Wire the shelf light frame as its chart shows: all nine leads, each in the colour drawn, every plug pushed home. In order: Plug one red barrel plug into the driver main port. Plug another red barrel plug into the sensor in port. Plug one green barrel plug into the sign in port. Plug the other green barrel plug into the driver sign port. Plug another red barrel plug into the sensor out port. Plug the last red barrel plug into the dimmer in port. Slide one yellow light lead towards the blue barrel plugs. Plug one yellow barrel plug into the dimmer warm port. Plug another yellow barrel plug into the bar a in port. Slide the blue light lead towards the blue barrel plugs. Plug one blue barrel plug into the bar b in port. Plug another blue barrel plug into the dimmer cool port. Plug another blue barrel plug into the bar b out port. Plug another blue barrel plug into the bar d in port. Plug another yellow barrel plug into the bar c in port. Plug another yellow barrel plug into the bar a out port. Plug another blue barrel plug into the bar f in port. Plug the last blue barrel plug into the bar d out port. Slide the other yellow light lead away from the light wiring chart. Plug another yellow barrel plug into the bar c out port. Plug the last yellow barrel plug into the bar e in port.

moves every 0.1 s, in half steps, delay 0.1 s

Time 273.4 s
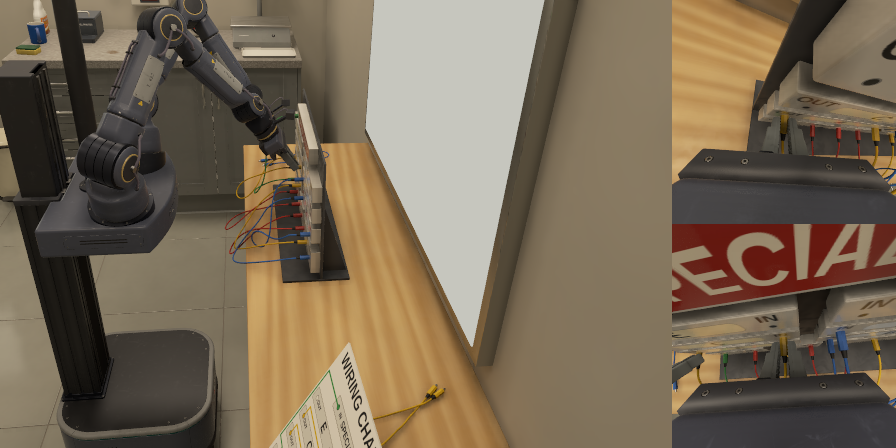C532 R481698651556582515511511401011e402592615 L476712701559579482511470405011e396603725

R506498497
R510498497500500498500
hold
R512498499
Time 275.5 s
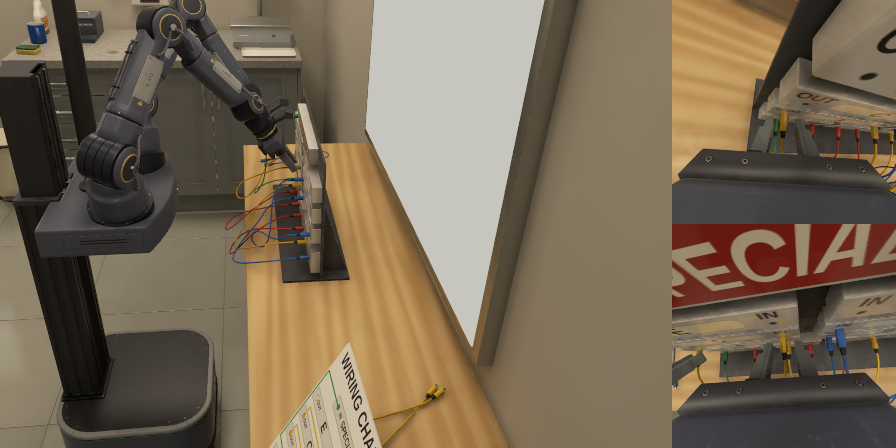C532 R480697651555582515511510401030e402591615 L475712701559579481511470405030e395603725

R455468491498500500500 L468480500
R443458488496500500500 L466476500504500500500
R425442486494500499500 L462474502506500501500
R415428486494488499500 L452466501510500501500
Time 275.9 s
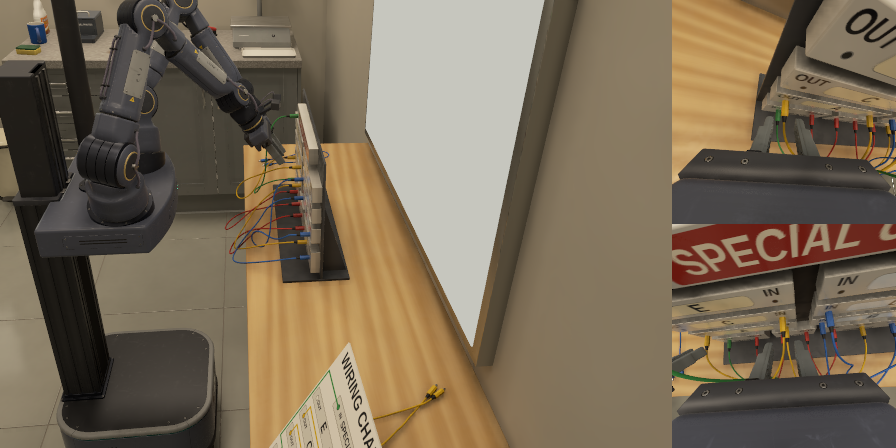C532 R469689649555582513512508401030e393586611 L468708701558579483511472405030e389599724

R414418492496470500500 L441458503512500501500
R422416497496458502500 L444458494512502501500
R429416504496450502500 L454470479510506501500
R445430506496454502500 L474484467508508501500
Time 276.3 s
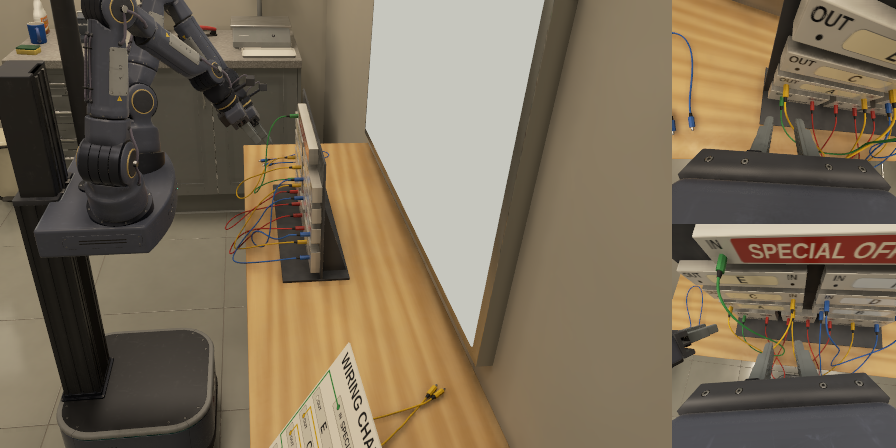C532 R451672648551583523534505406030e382576591 L457700701557581489510480403030e379589716

R463452504498468502500 L491496471504506500500
R478472502500482502500 L498500480
R488488501500492500500
hold
